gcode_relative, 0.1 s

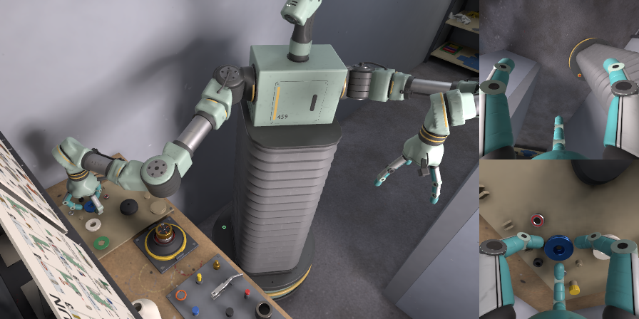R 216 -679 9, 0 0 -100, 95 -32 0, 53, tips 0 -35 136, 29 17 136, -30 17 136. L 404 239 262, 0 0 -100, 0 -100 0, 142, tips 0 82 147, 71 -41 147, -71 -41 147. Base. Camera 974 -329 929, -71 13 -69, 12 99 5

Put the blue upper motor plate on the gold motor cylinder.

T1 G91 G1 X0.0 Y0.0 Z0.0 A0.0 B0.0 C0.0 S52.8
